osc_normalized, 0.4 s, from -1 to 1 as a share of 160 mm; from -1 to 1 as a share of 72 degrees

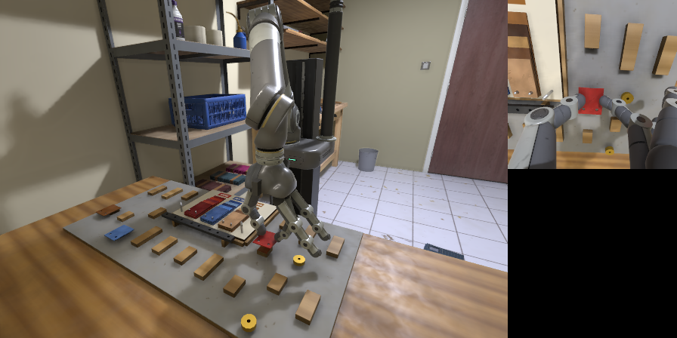R 585 220 67, 0 0 -100, -1 100 0, 24, tips 0 -24 176, 30 122 160, 0 23 178, -30 120 161. Base. Camera 1014 457 408, -79 -51 -35, -53 85 -3

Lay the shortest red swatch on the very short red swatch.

[-0.046, -0.509, 0.162, -0.003, 0.008, 0.001, 0.73, 0.000, 0.000, 0.000, 0.000, 0.000, 0.000, 0.000, 0.000, 0.000, 0.000, 0.000, 0.000, 0.000, 0.000, 0.000]
